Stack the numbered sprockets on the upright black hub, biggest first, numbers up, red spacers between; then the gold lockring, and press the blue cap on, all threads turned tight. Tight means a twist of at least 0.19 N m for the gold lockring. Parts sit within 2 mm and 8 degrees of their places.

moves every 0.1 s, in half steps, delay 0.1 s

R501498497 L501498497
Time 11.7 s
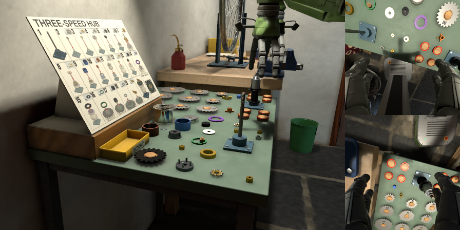C518 R604531552500600500493500400126t518426647i518574647m482574647r482426647e659487501 L569531467500600500507500600126t518574647i518426647m482426647r482574647e629483420

R501504497 L501504497
R502516499e500518500 L501518497e500518500
R502530499e500532500 L504532499e500534500
R503534497e500538500 L504534499e500538500
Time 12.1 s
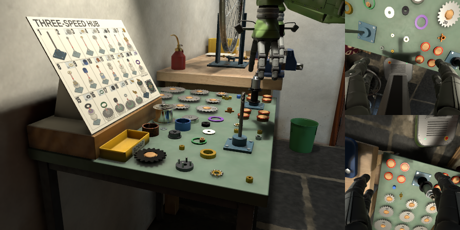C518 R604533552500600500493500400126t518426647i518574647m482574647r482426647e659488501 L569534466500600500507500600126t518574647i518426647m482426647r482574647e629485420

R501522497e500526500 L501520497e500526500
Le496512501
L501500497
R503498497
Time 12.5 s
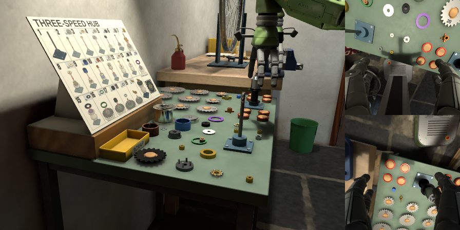C518 R604537552500600500493500400126t518426647i518574647m482574647r482426647e659494501 L569537466500600500507500600126t518574647i518426647m482426647r482574647e629490420

hold
hold
hold
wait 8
R490498482t500505500i500495500m500495500r500505500 L499496490500488500500
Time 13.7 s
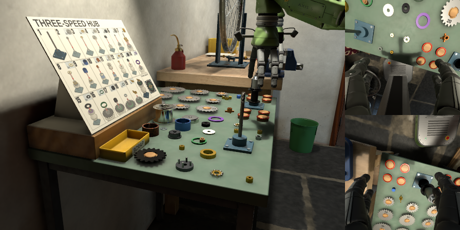C518 R604538552500600500493500400126t518426647i518574647m482574647r482426647e659494501 L569538466500600500507500600126t518574647i518426647m482426647r482574647e629490420

R476496462500502500500t500510500i500490500m500490500r500510500 L493496481500472500500
R457494439t500512500i500489500m500489500r500511500 L487494470500454500500
R445492422500504500500t500510500i500489500m500489500r500511500 L484494461500440500500
R440490409501504502500t500507500i500489500m500489500r500511500 L480492456500430500500
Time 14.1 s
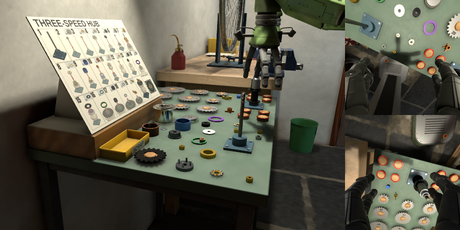C518 R598537543501600500492500400110t518437647i518563647m482563647r482437647e659494500 L567537462500600500483500599126t518574647i518426647m482426647r482574647e628491419

R442490402501504502500t500505500i500489500m500489500r500511500 L480494454500428500500
R449490397498504501500t500505500i500489500m500489500r500511500 L480492454500426500500
R458490394498504501500t500506500i500489500m500489500r500511500e488492491 L481490454500426500500
R471490389498504501500t500507500i500489496m500489496r500511496e497492486 L481492454498426501500
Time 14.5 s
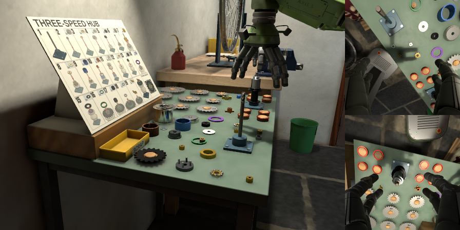C518 R586535523501600501489501401090t518445647i518550647m482550647r482450647e656495499 L563535453501600500436500577126t518574647i518426647m482426647r482574647e627493416

R483490387498504501500t500508500i500489491m500489491r500511491e502496487 L480492454498426501500
R500490386498504501500t500509499i500488485m500488485r500512485e508500487 L480492454500426500500
R512490385498504501500t500509496i500489487m500489487r500511487 L481490458500426500500e489496487
R526490387498504501500t500509492i500496493m500496493r500504493 L485492463500426500500e493490487
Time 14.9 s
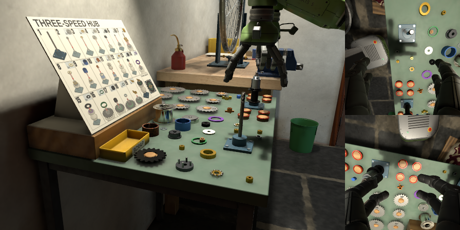C518 R583533500500600501486501401064t518455646i518535636m482535636r482465636e656494496 L558534444500600500405500533126t518574647i518426647m482426647r482574647e625494413

R538492391498504501500t500509489i500496497m500496497r500504497 L485494465498428501500e492490490
R551492397498504501500t500512487e533500497 L483496459500434500500e490498489
R559492403t500512495i500493497m500493497r500507497e533496503 L480496454500440500500e485502488
R563492408497504499500t500497501i500499499m500499499r500501499 L481508458500440500500e491506486
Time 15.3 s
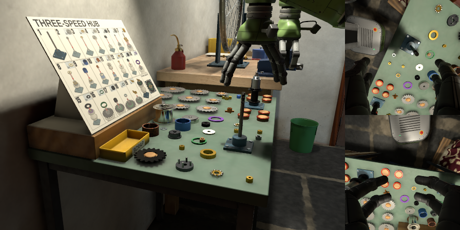C518 R591532478500600501483501401046t518468633i518530631m482530631r482470631e662494494 L554533436500600500401500483126t518574647i518426647m482426647r482574647e623493410

R559494415497504499500t500498499e512498504 L484520467498440501500e492516490
R546494437t500499496i500502501m500502501r500498501 L490518478498452501500
R532496459t500504496 L495512485500468500500
R518496479t500506498i500490497m500490497r500510497 L498504494501484502500
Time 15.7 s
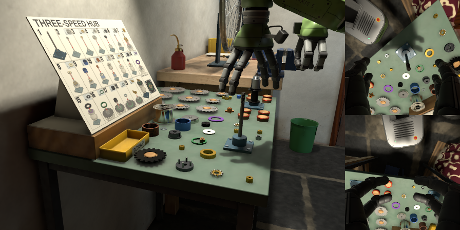C518 R602531462500600501481501402044t518469632i518529630m482529630r482471630e666494495 L551536430500600500415500448126t518574647i518426647m482426647r482574647e621495408

Rt500500499i500500501m500500501r500500501 L501502497
Rt500500499i500502501m500502501r500498501
R503500501500502500500t500499500
hold
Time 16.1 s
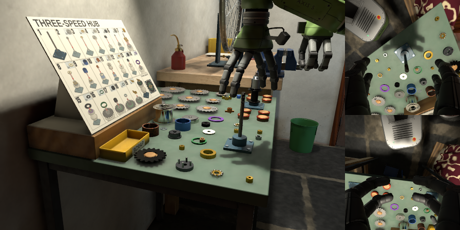C518 R603530460500600500481500402041t518471630i518527631m482527631r482473631e666494495 L551537429500600500417500444126t518574647i518426647m482426647r482574647e622496408

Ri500501500m500501500r500499500
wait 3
R504498499 L504498501
hold
hold
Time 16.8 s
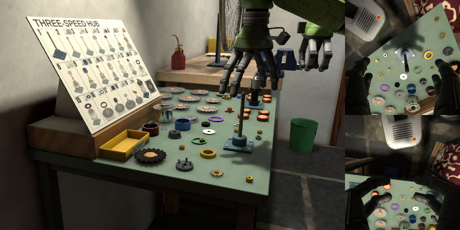C518 R603530460500600500480500402042t518471631i518529631m482529631r482471631e666494496 L551537429500600500417500444126t518574647i518426647m482426647r482574647e622496408

L502498499
hold
B501500498
B504499491
B509498481
B515497470
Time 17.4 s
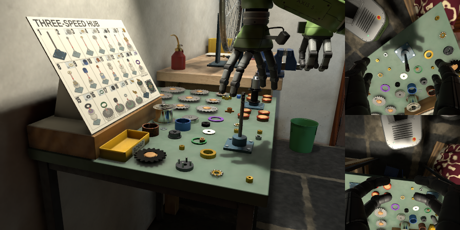C518 R603530461500600500480500402042t518471631i518529631m482529631r482471631e666494496 L551537430500600500417500445126t518574647i518426647m482426647r482574647e621496408

B520497460
B524496451
B527494443
B531493435
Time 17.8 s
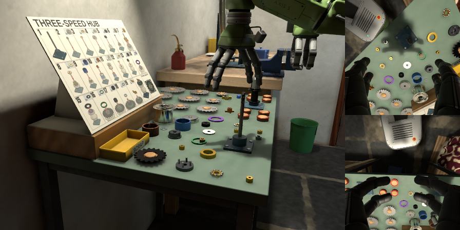C518 R598530471500600500469500405042t518471631i518529631m482529631r482471631e665494499 L542537446500600500411500454126t518574647i518426647m482426647r482574647e610496417

B534492429
B537492423
B538491420
B540490417
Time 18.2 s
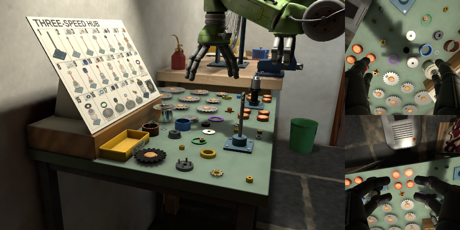C518 R592530492500600500451500413042t518471631i518529631m482529631r482471631e663494506 L532537479500600500404500473126t518574647i518426647m482426647r482574647e593496437

B540490416
B540491416
B539491417
B538491420
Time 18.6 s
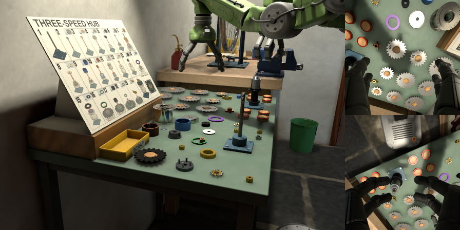C518 R590530519500600500431500428042t518471631i518529631m482529631r482471631e662494515 L529537520500600500400500497126t518574647i518426647m482426647r482574647e577496464

B536491425
B534492430
B531493436
L504498497500500500500 B527495443
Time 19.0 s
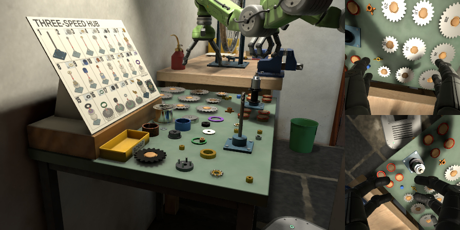C518 R594530543500600500417500444042t518471631i518529631m482529631r482471631e664494523 L535537557500600500402500519126t518574647i518426647m482426647r482574647e570496492

L502498496 B522496452
B518496461
B514497471
B509498482
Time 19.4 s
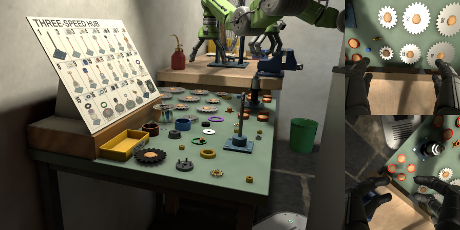C518 R599530557500600500410500457042t518471631i518529631m482529631r482471631e666494527 L543537581500600500406500533126t518574647i518426647m482426647r482574647e568496511

B504500492
hold
hold
hold
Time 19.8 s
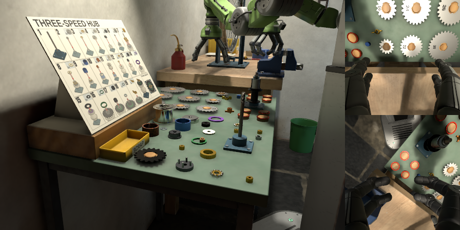C518 R601530561500600500408500460042t518471631i518529631m482529631r482471631e666494528 L545537586500600500407500536126t518574647i518426647m482426647r482574647e568496515

hold
hold
R494518498 L484510504
R488540492 L467522508
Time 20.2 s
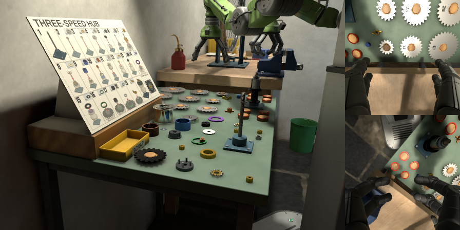C518 R601530560500600500408500460042t518471631i518529631m482529631r482471631e666494529 L545537585500600500407500536126t518574647i518426647m482426647r482574647e568496515

R478566488500498500500e495538503 L443538511e489504509
R471586486 L425548515500498500500
R467598485 L414556518
R465600484499498502500 L409556521
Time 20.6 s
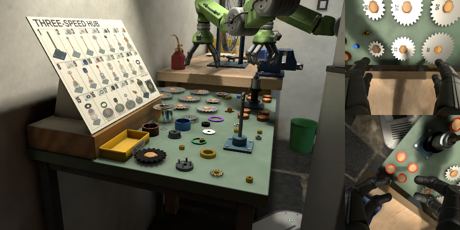C518 R597543559501600500409501459042t518471631i518529631m482529631r482471631e664501529 L535544588500600499407501536126t518574647i518426647m482426647r482574647e563497519

R471588486499496502500 L409558521
R478572488 L412556519501498502500
R484556489 L421552516
R490544491 L436542514503498503500
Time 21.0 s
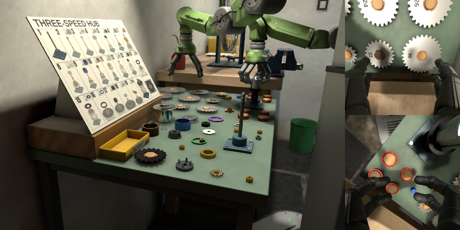C518 R590562556501600500409501458042t518471631i518529631m482529631r482471631e661510530 L516556593501600499406501535126t518574647i518426647m482426647r482574647e553495526

R493536494 L454534510
R497530497 L467528508
R499518498 L476526504
R501506498 L484522504
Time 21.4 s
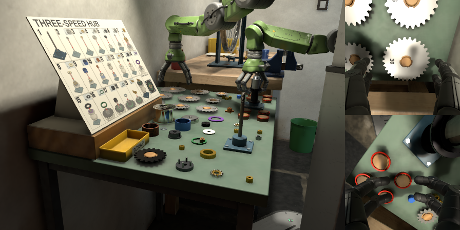C518 R588570555501600500409501458042t518471631i518529631m482529631r482471631e661513530 L505565595500600499406500534126t518574647i518426647m482426647r482574647e546491531

L494514500
hold
L502498499
hold
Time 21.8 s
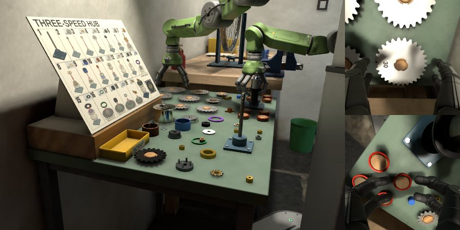C518 R588571555500600500409500458042t518471631i518529631m482529631r482471631e661513530 L502568596500600500406500534126t518574647i518426647m482426647r482574647e544490532

R502500499 L502500499
R500510500 L505508497
R500522500 L507518496
R500526500 L505522495
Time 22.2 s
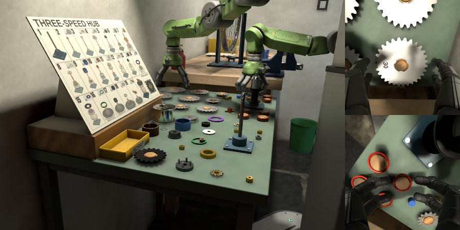C518 R588573555500600500409500458042t518471631i518529631m482529631r482471631e661513530 L503569596500600500406500534126t518574647i518426647m482426647r482574647e544490532

R501522498 L503520497
R501512498 L502510499
hold
R502500499
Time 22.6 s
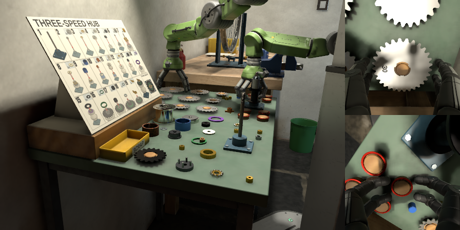C518 R588576555500600500409500458042t518471631i518529631m482529631r482471631e661514530 L503573595500600500406500534126t518574647i518426647m482426647r482574647e544491533

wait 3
Rt500506500i500495500m500495500r500505500 Lt500495500i500505500m500505500r500495500
hold
Ri500495500m500495500r500505500 Lt500495500i500505500m500505500r500495500
Rt500502500i500495500m500495500r500505500 Lt500497500i500504500m500504500r500496500
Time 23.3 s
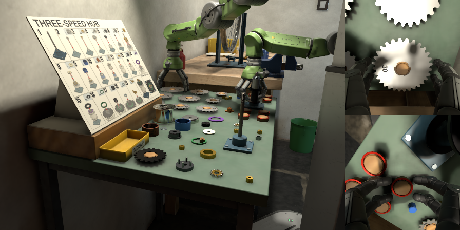C518 R588576555500600500409500458035t518475631i518526631m482526631r482474631e661515530 L503573595500600500406500534124t518570647i518430647m482430647r482570647e544491533

Rt500501500i500495500m500495500r500505500 Lt500497500i500505500m500505500r500495500
Rt500501500i500495500m500495500r500505500 Lt500497500
Rt500502500i500495500m500495500r500505500 Lt500499501i500503501m500503501r500497501
Rt500503500i500499500m500495500r500501500 Lt500493502i500513503m500512503r500487503
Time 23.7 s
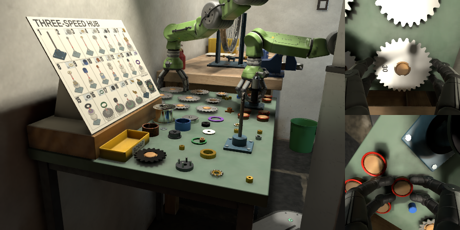C518 R588576555500600500409500458027t518478631i518521631m482521631r482479631e661515530 L503573595500600500406500534118t518567646i518433646m482434646r482566646e544491533

Rt500499500m500499500 Lt500486503i500523504m500522504r500477504
Rt500502498i500494497m500495497r500506497 Lt500484503i500526503m500525503r500474503
Rt500505496i500488494m500490494r500512494 Li500525503
Rt500507497i500487494m500489494r500513494 Lt500489502m500523503r500481502
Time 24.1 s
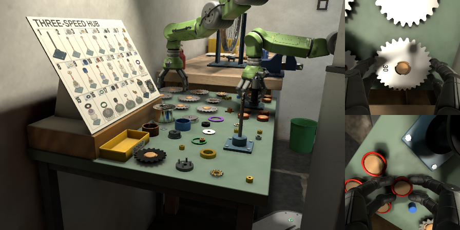C518 R588576555500600500409500458026t518478631i518520631m482518631r482480631e661514530 L503572596500600500406500534110t519562648i518436647m482437648r482559648e545491533

Rt500505498i500490495m500491495r500510495 Lr500480502
Rt500505498i500488494m500490495r500511495 L497508497m500521502
Rt500506497i500487493m500489494r500512494 L497510497
Ri500486493r500513494 L499512498
hold
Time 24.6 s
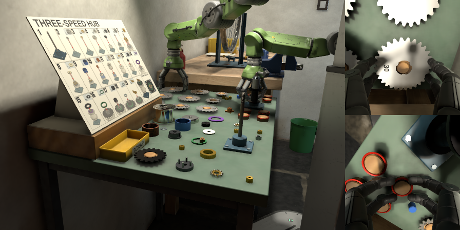C518 R588576555500600500409500458023t519480629i518519630m482517630r482482630e660514530 L503572595499600500406499534106t519559649i518437647m482438648r482559649e545491533

hold
L497512497
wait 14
R500482500 L499504496
R500462500 L501494496
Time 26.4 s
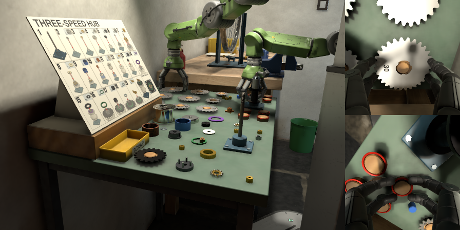C518 R588576555500600500409500458023t519480629i518519630m482517630r482482630e660514531 L503572595499600500406499534106t519559649i518437647m482438648r482559649e545491533

R500434500i500489495m500490495r500510495 L501480496
R501414498t500502499i500493497m500494497r500506497 L501462496
R503400497t500500499i500496498m500497498r500503498 L501448496t500495500i500519500m500519500r500479500
R503394497 L503442497t500490498i500514497m500514497r500486497
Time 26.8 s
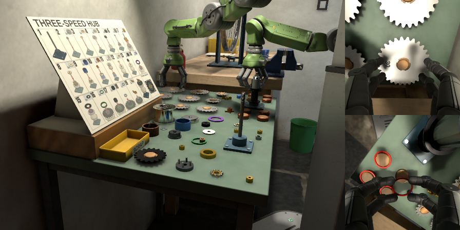C518 R588562555500600500409500458022t519480630i518518630m482516630r482483630e660512531 L503567595500600500406500534078t519551650i518457650m482457650r482543650e545492531

R501398498 L503440497t500508497i500490497m500491497r500512497
R500436500 L502460499t500505497i500492498m500493498r500510498
R500476500 Lt500501498i500497499m500497499r500505499
Lt500493499i500504499r500497499
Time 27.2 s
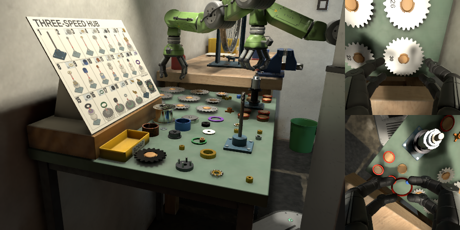C518 R588545555500600500409500458022t519479629i518518629m482516629r482482629e658505531 L504558595500600500406500534083t519554647i518455647m482456647r482546648e546491530

Lt500492499r500497499
Lt500494500i500505500m500505500r500496500
Lt500502500i500491500m500491500r500507500
Lt500510500i500485500m500484500r500513500
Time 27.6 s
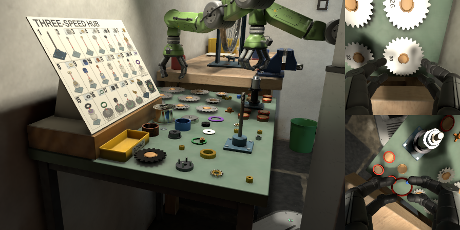C518 R588545555500600500409500458022t519479629i518518629m482516629r482482629e658504531 L503558595500600500406500534068t519544647i518461647m482461647r482542647e546490530

Lt500516500i500479500m500479500r500518500
Lt500517500i500480499m500480499r500519499
Lt500518500i500481500m500481500r500519500
Li500485499m500485499r500515499
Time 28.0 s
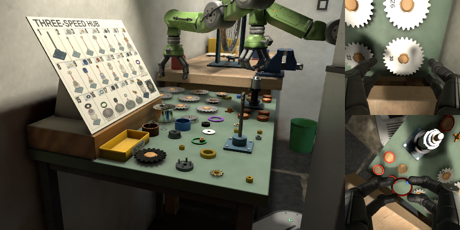C518 R588545555500600500409500458022t519479629i518518629m482516629r482482629e658504531 L503558595500600500406500534108t519562647i518438647m482439647r482561647e546490530

Li500491500m500491500
Lt500505500
Lt500502500m500499500r500501500
hold
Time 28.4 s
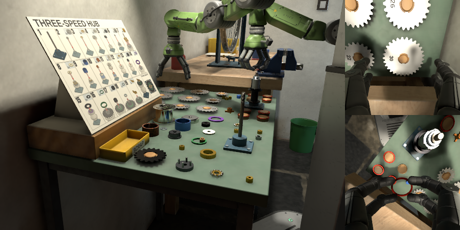C518 R588545555500600500409500458022t519479629i518518629m482516629r482482629e658504531 L503558595500600500406500534126t519574647i518426647m482426647r482573646e546490530

hold
hold
R502498499 L501512498
L499526498500502500500
L499536498
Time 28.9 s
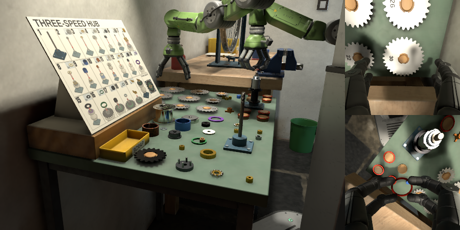C518 R588545555500600500409500458022t519479629i518518629m482516629r482482629e658504531 L503559595500600500406500534126t519574647i518426647m482426647r482574646e546491531

L496536499
L498530499
L501524498
L502512499
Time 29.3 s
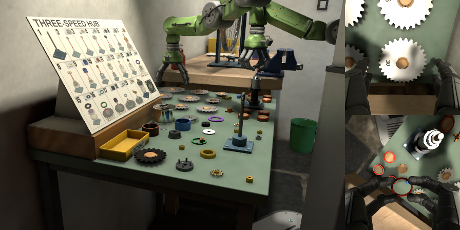C518 R588545555500600500409500458022t519479629i518518629m482516629r482482629e658504531 L502566595500600500406500535126t519574647i518426647m482426647r482574646e545491532

L501504496
hold
hold
L502508499
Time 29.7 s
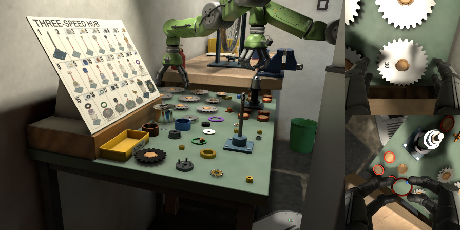C518 R588545555500600500409500458022t519479629i518518629m482516629r482482629e658504531 L502568595500600500406500535126t519574647i518426647m482426647r482574646e545491532

L502518499
L502522499
L502520499
L501512498
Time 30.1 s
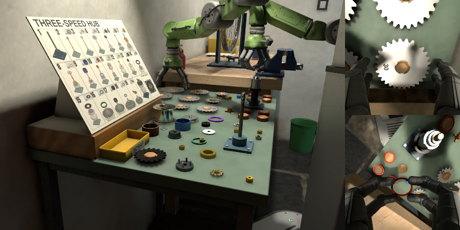C518 R588545555500600500409500458022t519479629i518518629m482516629r482482629e658504531 L502571595500600500406500535126t519574647i518426647m482426647r482574646e544491532

hold
hold
L503498497
Lt500497500i500503500m500503500r500497500
Lt500495500i500505500m500505500r500495500
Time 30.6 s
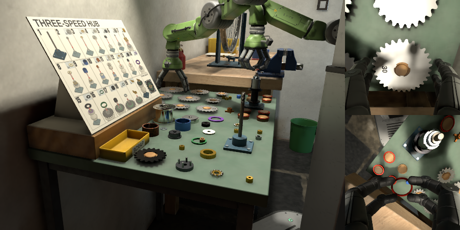C518 R588545555500600500409500458022t519479629i518518629m482516629r482482629e658504531 L502573595500600500406500535126t519573647i518427647m482427647r482573647e544491533

L504498499m500505500r500495500
Lt500496500i500504500m500505500r500495500
Lt500497500i500504500m500505500r500495500
Lt500497500i500504500m500505500r500499500
Lt500502500i500501500m500499500r500501500
Lt500496501i500508502m500509502r500490502
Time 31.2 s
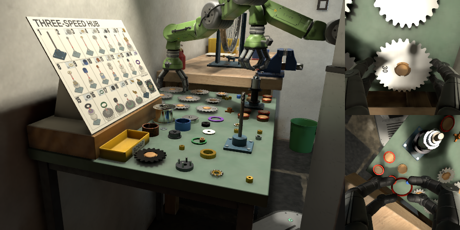C518 R588545555500600500409500458022t519479629i518518629m482516629r482482629e658504531 L503573595500600500406500535118t519568647i518433647m482434646r482568646e544491532

Lt500489503i500517504m500518504r500478504
Lt500483503i500526503m500527503r500472503
Li500525503
Lr500474503
Lr500480502
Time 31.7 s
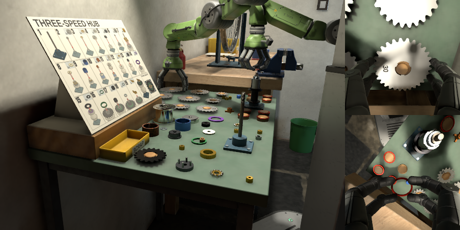C518 R588545555500600500409500458022t519479629i518518629m482516629r482482629e658504531 L503572595500600500406500535108t519561648i518437648m482438647r482559648e544491532

Lr500479502
L497508497
L499510498
L499512498
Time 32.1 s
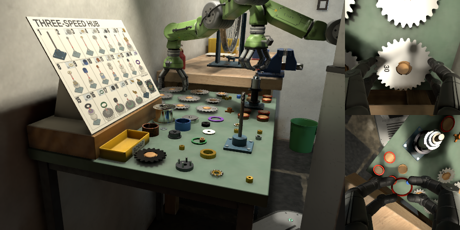C518 R588545555500600500409500458022t519479629i518518629m482516629r482482629e658504531 L503572595499600500406499535105t519559649i518438648m482438648r482560648e544491533

hold
hold
Lt499488499i500519499m500518499r500478499
Li500517498m500516498r500478498
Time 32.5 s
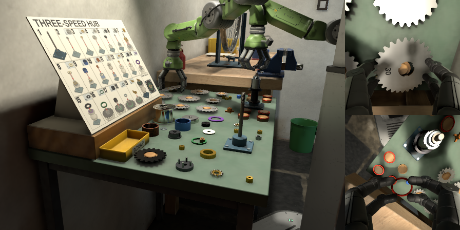C518 R588545555500600500409500458022t519479629i518518629m482516629r482482629e658504531 L502573596498600501406498535087t519554649i518450650m482453649r482553649e544491533

hold
L504512495
L504516495m500508499
Li500508500r500486500
